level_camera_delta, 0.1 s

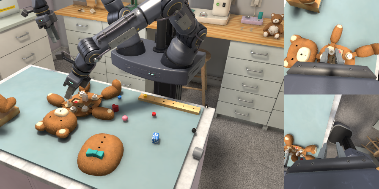R -413 441 1127, 26 97 -1, 3 0 100, 28. L -283 539 800, -48 87 12, 25 0 97, 19. Base. Camera 625, 0 56 83, 100 0 0

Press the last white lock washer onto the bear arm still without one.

R500500500 L489508502500500501481 B500500500
